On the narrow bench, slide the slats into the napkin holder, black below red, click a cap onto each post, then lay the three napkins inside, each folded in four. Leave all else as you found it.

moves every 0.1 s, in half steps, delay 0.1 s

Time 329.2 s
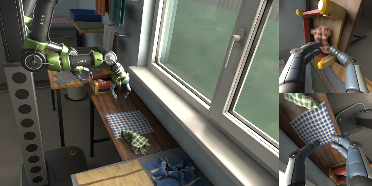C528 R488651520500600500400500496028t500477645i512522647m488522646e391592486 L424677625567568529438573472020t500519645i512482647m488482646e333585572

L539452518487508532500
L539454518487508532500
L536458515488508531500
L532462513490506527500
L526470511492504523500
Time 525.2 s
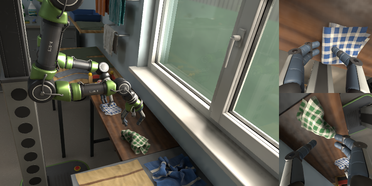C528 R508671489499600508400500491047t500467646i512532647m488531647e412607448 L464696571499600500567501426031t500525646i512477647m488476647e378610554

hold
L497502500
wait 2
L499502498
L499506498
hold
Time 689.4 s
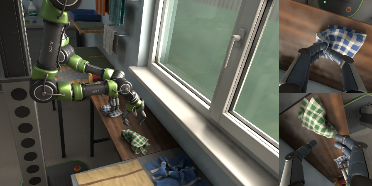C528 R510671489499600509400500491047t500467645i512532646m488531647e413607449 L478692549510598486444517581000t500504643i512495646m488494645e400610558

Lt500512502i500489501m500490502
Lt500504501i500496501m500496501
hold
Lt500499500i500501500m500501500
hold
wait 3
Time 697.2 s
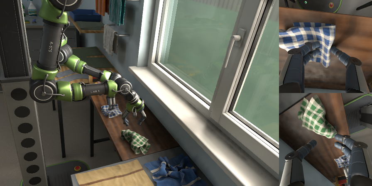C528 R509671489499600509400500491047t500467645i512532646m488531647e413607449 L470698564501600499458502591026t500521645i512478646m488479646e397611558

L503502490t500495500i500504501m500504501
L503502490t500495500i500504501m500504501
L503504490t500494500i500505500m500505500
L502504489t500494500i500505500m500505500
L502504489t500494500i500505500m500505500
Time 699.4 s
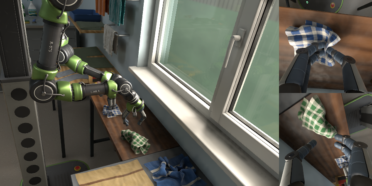C528 R509671489499600509400500491047t500467645i512532646m488531647e413607449 L472697560501600499458502591000t500509645i512492646m488496646e399610558

L496466505482500493500
L496448508477500490500
L493440510472500486500
L494434512469498486500
L492438513468496484500
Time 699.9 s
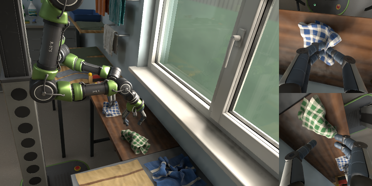C528 R510671489499600509400500491047t500467645i512532646m488531647e413607449 L472690561507599486458516589000t500509645i512493646m488496646e393611559

L495442514469496486500
L496454511475496486500
L497462510480498490500
L496476505488498494500
hold
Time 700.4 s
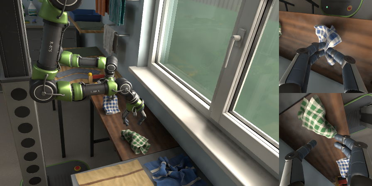C528 R509671489499600509400500491047t500467645i512532646m488531647e413607449 L471680563516593468458536584000t500508645i512493646m488496646e385611559

hold
hold
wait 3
L498488507495494496500
L497474512488488494500
L494454522482480489500
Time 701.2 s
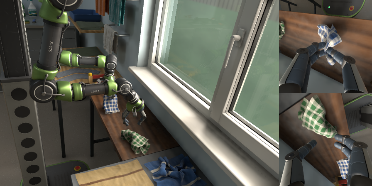C528 R509671489499600509400500491047t500467645i512532646m488531647e413607449 L471678564518592466458538582000t500508645i512493646m488496646e384611559

L493440530476474485500
L492432536475468484500
L491430542474464482500i500523487
L488436547478460484500
L488442554481456484500
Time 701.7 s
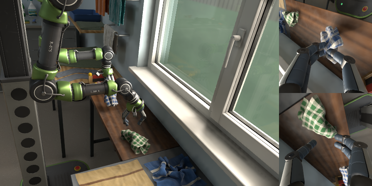C528 R509671489499600509400500491047t500467645i512532646m488531647e413607449 L470666570534584457448555565000t500508645i512494646m488496646e379610556

L485450559486454485500
L484456562490454487500
L484458565492454489500
L482460566493452490500
L482464569494452489500
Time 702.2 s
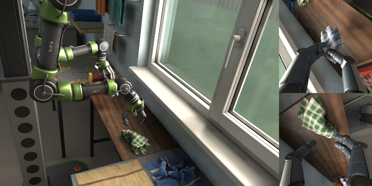C528 R509671489499600509400500491047t500467645i512532646m488531647e413607449 L468657582554576464437565542000t500508645i512494646m488496646e376609550

L480468573496452491500
L478476577497452492500m500523487
L475482579499450496500
L473488583499450498500
L472490586500450500500t500470481
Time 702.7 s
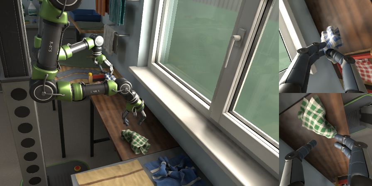C528 R509671489499600509400500491047t500467645i512532646m488531647e413607449 L464651597567572482430569518000t500508645i512494646m488496646e376609546

L473492588500450500500
L473494588501450502500
L470498590501450502500
L467500592501450502500
L462508596500450503500
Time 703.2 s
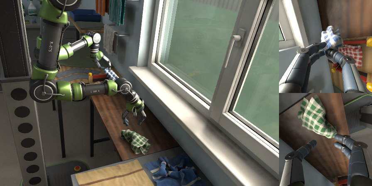C528 R509671489499600509400500491047t500467645i512532646m488531647e413607449 L459650615569572505428569494000t500507645i512494646m488496646e380609546

L461516597499450506500
L463530590499456508500
L468542577497462512500
L477548552495474514500
L486548528495484514500
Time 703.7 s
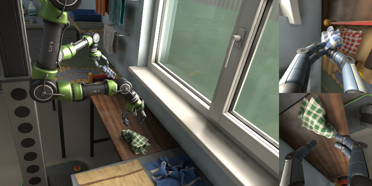C528 R509671489499600509400500491047t500467645i512532646m488531647e413607449 L452655633561575524430566471000t500507645i512494646m488496646e386610550

L494534512
hold
hold
hold
hold
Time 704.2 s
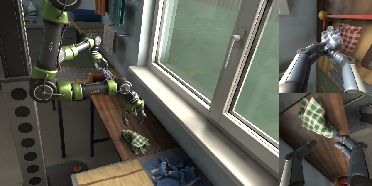C528 R509671489499600509400500491047t500467645i512532646m488531647e413607449 L451661636556579526428562467000t500507645i512494646m488496646e388611554

hold
hold
hold
hold
L499510498
L499522498
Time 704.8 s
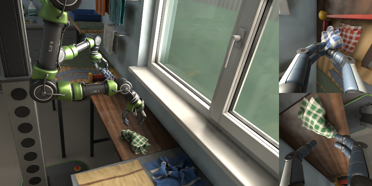C528 R509671489499600509400500491047t500467645i512532646m488531647e413607449 L451661636556579526428562467000t500507645i512494646m488496646e388611554

L499540498500500503500
L499552498
L496560498498500504500
L493564498498500504500
L488564494496500505500
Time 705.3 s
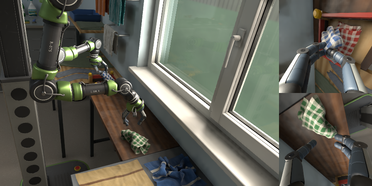C528 R509671489499600509400500491047t500467645i512532646m488531647e413607449 L451668636555580525428560467000t500507645i512494646m488496646e388611554

L480562490498500507500
L475560486496500508500
L469558486497500510500
L468552484496500511500
L469546486497500510500
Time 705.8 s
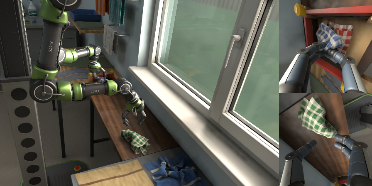C528 R509671489499600509400500491047t500467645i512532646m488531647e413607449 L447681634551583523425556466000t500507645i512494646m488496646e388611554

L473536488496500508500
L477528490
hold
L492508496
hold
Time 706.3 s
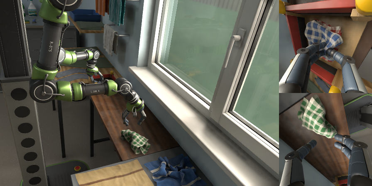C528 R509671489499600509400500491047t500467645i512532646m488531647e413607449 L442688632547585521422552465000t500507645i512494646m488496646e388611554

hold
L499500498
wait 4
L497498500t500474483i500520489m500520488
L497496500t500489493i500506495m500506495
L496494498t500508500i500490500m500489500
L496494498t500515501i500485501m500484501
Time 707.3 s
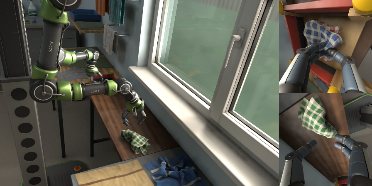C528 R509671489499600509400500491047t500467645i512532646m488531647e413607449 L442689632547586521422552464000t500507644i512494645m488495645e388611554

L496494498t500517502i500484502m500482502
L496494498t500511501i500490501m500489501
Lt500504500i500496500m500496500
hold
Lt500499500i500501500m500501500
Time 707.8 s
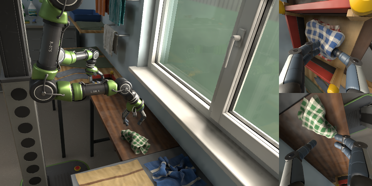C528 R509671489499600509400500491047t500467645i512532646m488531647e413607449 L441688631547586521422552464027t500523645i512479646m488479647e387611553

L499498498
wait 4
L488496494
L476492488
L461480484500498500500
L454464482502496499500
L462446489502492496500
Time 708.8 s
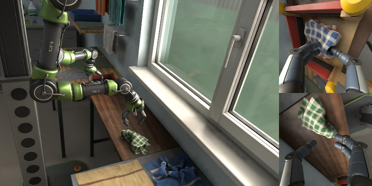C528 R509671489499600509400500491047t500467645i512532646m488531647e413607449 L439687630547586521422552464026t500522645i512479646m488479647e386610551

L478436497502490496500
L497432512502490493500
L512434523504490492500
L522438529504492492500
L524444529505492494500
